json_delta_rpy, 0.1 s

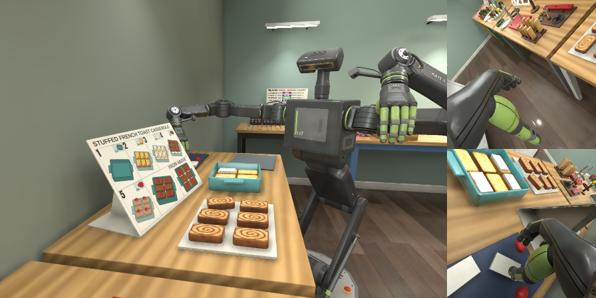R 520 -423 952, -2 -1 -100, 26 97 -2, 49, tips 15 15 125, 24 79 125, 6 79 126, -10 40 66, -21 39 60. L 352 369 1140, 1 0 -100, -91 -42 -1, 96, tips 15 12 123, 21 -106 124, 4 -106 125, -13 -107 122, -28 -104 102. Base. Camera 1073 588 1247, -61 -76 -23, -78 63 0

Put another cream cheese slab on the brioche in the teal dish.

{"right": {"position": {"x": 2.5, "y": -3.9, "z": -9.0}, "rotation": {"roll": 0.4, "pitch": -0.1, "yaw": 0.6}}}
